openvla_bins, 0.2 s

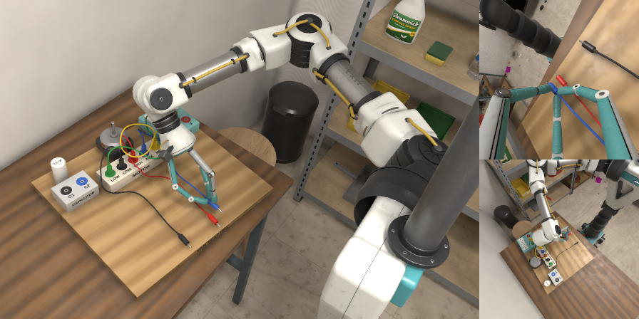R -79 97 1145, 40 84 37, -68 0 73, 11, tips 0 -22 199, 7 0 196, -6 -1 196. Camera 1807, 13 -66 -74

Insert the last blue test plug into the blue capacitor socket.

109 112 114 152 117 151 21 128 128 128 128 128 128 128 128 128
